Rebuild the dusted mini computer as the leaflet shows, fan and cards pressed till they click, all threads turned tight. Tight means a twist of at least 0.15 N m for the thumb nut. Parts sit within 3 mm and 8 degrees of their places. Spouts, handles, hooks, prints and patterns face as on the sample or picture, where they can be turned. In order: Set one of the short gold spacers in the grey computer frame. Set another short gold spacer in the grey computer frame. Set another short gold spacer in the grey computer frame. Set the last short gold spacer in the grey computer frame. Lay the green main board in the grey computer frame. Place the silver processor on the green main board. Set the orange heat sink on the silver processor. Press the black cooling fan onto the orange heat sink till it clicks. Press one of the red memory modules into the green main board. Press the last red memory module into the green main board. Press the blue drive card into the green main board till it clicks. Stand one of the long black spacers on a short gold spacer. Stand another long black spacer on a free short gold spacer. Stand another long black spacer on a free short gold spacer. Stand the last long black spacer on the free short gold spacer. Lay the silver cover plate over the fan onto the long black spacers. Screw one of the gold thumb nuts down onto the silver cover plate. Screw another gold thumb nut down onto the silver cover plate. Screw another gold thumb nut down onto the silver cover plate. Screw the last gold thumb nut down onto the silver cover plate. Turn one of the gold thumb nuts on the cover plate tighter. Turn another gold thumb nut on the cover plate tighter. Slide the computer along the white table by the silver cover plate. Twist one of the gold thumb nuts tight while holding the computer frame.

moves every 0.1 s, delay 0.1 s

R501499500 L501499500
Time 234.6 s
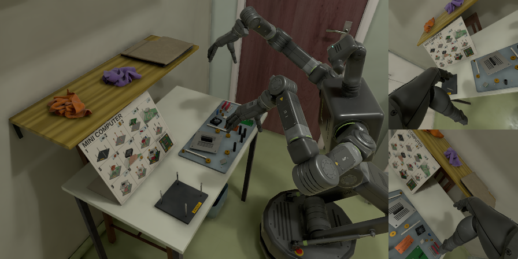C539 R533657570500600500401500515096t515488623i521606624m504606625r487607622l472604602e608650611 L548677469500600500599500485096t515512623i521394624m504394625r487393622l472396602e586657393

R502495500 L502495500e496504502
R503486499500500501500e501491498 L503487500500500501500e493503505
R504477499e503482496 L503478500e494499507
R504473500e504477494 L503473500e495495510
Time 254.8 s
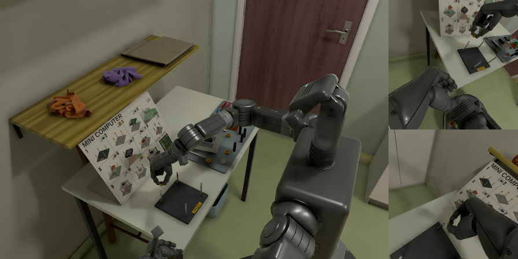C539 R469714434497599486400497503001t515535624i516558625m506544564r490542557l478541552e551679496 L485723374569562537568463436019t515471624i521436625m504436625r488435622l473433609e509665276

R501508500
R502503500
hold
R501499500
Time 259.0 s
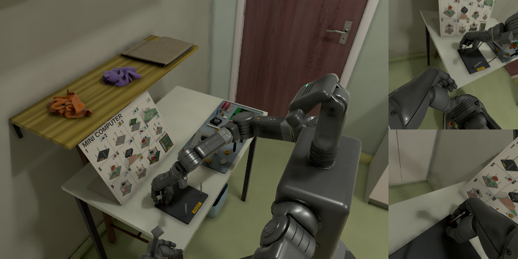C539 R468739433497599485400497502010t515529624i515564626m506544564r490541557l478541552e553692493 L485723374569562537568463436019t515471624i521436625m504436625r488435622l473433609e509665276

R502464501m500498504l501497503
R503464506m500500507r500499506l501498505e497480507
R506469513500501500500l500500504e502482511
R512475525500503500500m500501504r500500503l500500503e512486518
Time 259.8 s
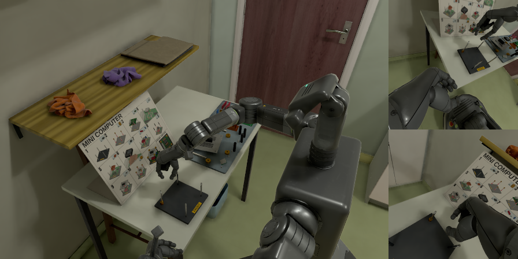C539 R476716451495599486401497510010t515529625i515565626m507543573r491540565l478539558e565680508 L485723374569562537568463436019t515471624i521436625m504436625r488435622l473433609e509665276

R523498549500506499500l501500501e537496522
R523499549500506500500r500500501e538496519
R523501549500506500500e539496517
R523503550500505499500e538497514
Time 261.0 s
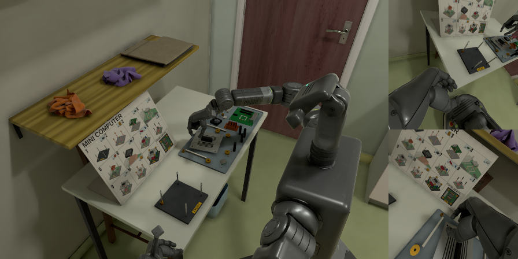C539 R505720514493599486406498535011t515529624i515565626m507543574r490540566l479539559e611674523 L485723374569563537568463436019t515471624i521436625m504436625r488435622l473433609e509665276

R523504550500506500500
R522504549500506500500
R521503548500506500500
R522504548500506499500
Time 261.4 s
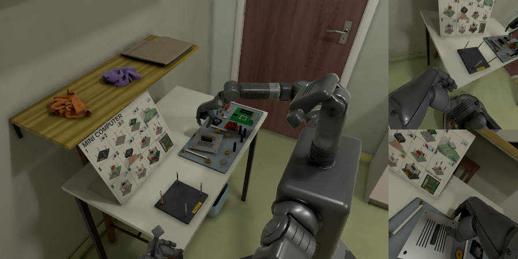C539 R513721533492599486409498542011t515529624i515565626m507543574r490540566l479539559e617673522 L485723374569563537568463436019t515471624i521436625m504436625r488435622l473433609e509665276

R522505548500506499500
R521505547500506500500
R521505546500506500500e502497500
R521506545500506500500
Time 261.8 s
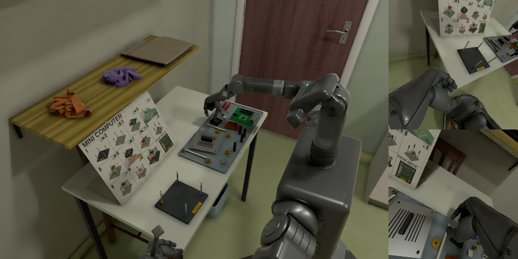C539 R522723554491599486414499550011t515529624i515565626m507543574r490540566l479539559e621672522 L485723374569563537568463436019t515471624i521436625m504436625r488435622l473433609e509665276

R520506545500506500500
R519508543500505499500
R519509542501505499500
R518511539501505500500
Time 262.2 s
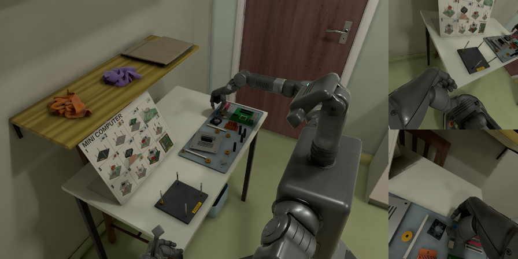C539 R531726573491599486418500557011t515529624i515565626m507543574r490540566l479539559e619673522 L485723374569563537568463436019t515471624i521436625m504436625r488435622l473433609e509664276

R516513534500504500500
R510515523500503500500
R505516512
R502512504
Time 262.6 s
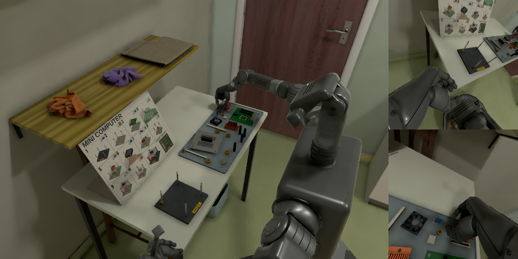C539 R538733588490599487422500562011t515529624i515565626m507543574r490540566l479539559e612676522 L485723374569563537568463436019t515471624i521436625m504436625r488435622l473433609e509664276

R501508501
hold
R500500499
hold
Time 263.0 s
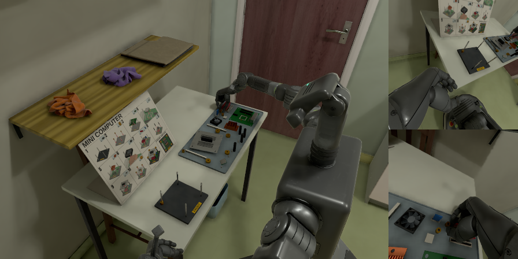C539 R538737589490599487422500562011t515529624i515565626m507543574r490540566l479539559e610678522 L485723374569563537568463436019t515471624i521436625m504436625r488435622l473433609e509664276

hold
hold
hold
R499499499
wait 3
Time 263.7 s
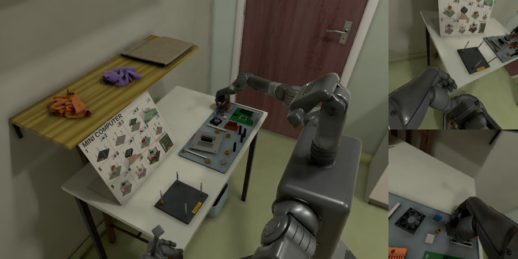C539 R538737589490599487422500562011t515529624i515565626m507543574r490540566l479539559e610678522 L485723374569563537568463436019t515471624i521436625m504436625r488435622l473433609e509664276

R500504498
R499509498501500499500
R499512499
R500510500
R500505500
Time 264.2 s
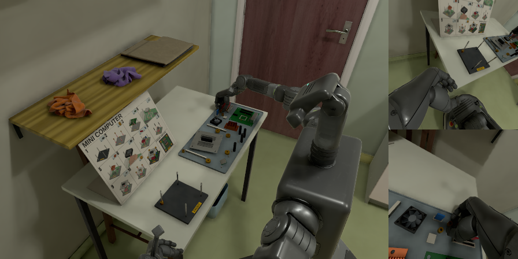C539 R538741589491599488422501562011t515529624i515565626m507543574r490540566l479539559e609680521 L485723374569563537568463436019t515471624i521436625m504436625r488435622l473433609e509664276

R500501499
hold
Rt500503500i500496500
Rt500505500i501494500
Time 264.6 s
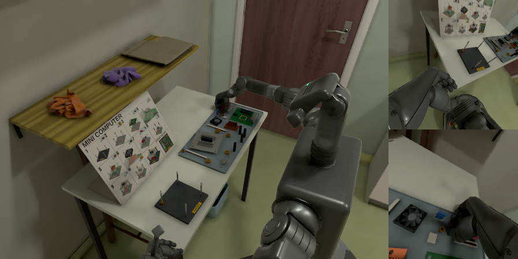C539 R538742589491599488422500562010t515529624i515565626m507543574r490540566l479539559e609680521 L485723374569563537568463436019t515471624i521436625m504436625r488435622l473433609e509664276

Ri501494500
Rt500504500i501494500
Rt500504500i500494500
Rt500501500i500497499
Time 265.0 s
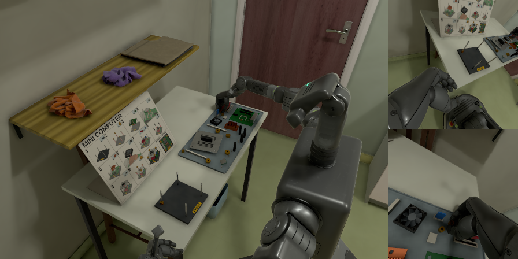C539 R538742589491599488422500562003t515533625i516559626m507543574r490540566l479539559e609680521 L485723374569563537568463436019t515471624i521436625m504436625r488435622l473433609e509664276

Rt501505498i501494497m500500499r500500499l500500499
Rt501507498i502493497m500500497r500500497l500500497
R500498500i501493498
R500491500t500508498m500500497r500500497l501500497
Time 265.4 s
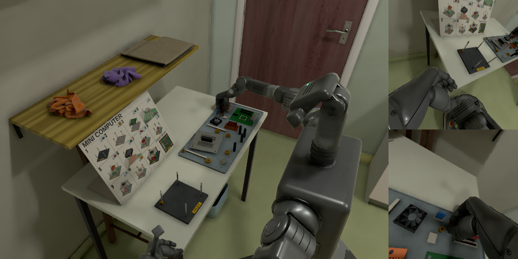C539 R538742589491599488422500562001t515534624i517557625m507543572r490540564l479539558e609680521 L485723374569563537568463436019t515471624i521436625m504436625r488435622l473433609e509664276

R500484499m500500497r500500497l501501498
R500482499m500500497r500500497l501501498e507488502
R500484499i501492498m500500497r500500497l500500498e505490502
R500490500
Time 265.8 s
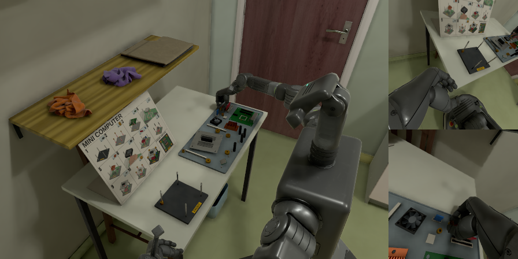C539 R538737589491599488422500562001t515534624i516557626m507543569r490540561l479540555e611677522 L485723374569563537568463436019t515471624i521436625m504436625r488435622l473433609e509665276

Rm500500497r500501498l500501498
hold
hold
R500491499m500501499r499501499l500501499
R500482496
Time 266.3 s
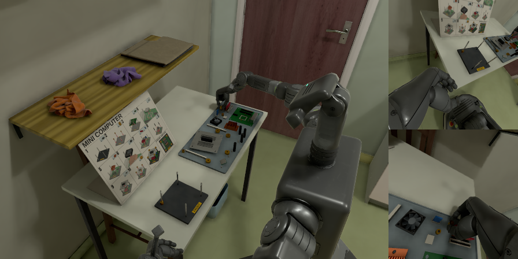C539 R537735589491599488422500562001t515534624i516557626m507544565r491541559l479541553e612676522 L485723374569563537568463436019t515471624i521436625m504436625r488435622l473433609e509665276

R498477487500499501500
R494477476500497500500
R491479464500495500500
R488482454500493500500
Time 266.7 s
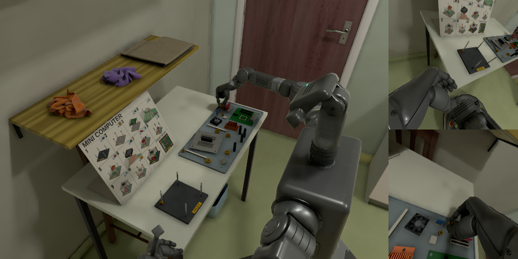C539 R536727583491599488421500561002t515534624i516557626m507545565r490542558l479542552e617673522 L485723374569563537568463436019t515471624i521436625m504436625r488435622l473433609e509665276

R487486450500493500500
R486488448500493500500
R486490448499493500500
R485491447499492500500
